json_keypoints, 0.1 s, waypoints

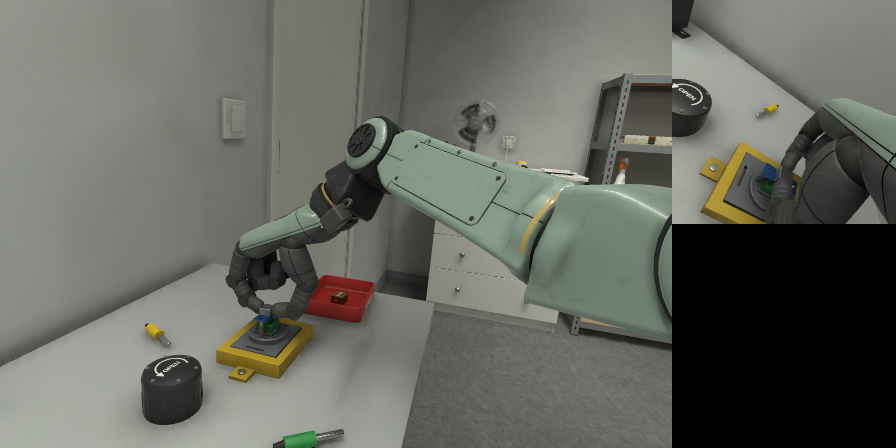R 369 -336 48, 6 -3 -100, 92 -38 7, 4, tips 23 39 129, 24 69 131, 8 54 76, -14 51 67. Camera 288 161 296, -1 -97 -23, -100 -1 6
{"arm": {"points": [361.6, -332.0, 168.2, 358.3, -331.1, 47.6, 380.0, -340.2, 49.3], "thumb": [22.6, 38.6, 128.6], "index": [24.4, 68.9, 130.6], "middle": [8.2, 53.8, 76.4], "ring": [-13.5, 51.1, 67.1]}}

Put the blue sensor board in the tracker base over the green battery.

{"arm": {"points": [361.6, -331.8, 165.3, 359.9, -331.6, 44.9, 378.3, -339.3, 46.2], "thumb": [23.3, 44.0, 126.8], "index": [25.4, 63.3, 128.0], "middle": [8.2, 53.8, 76.3], "ring": [-13.5, 51.1, 67.0]}}
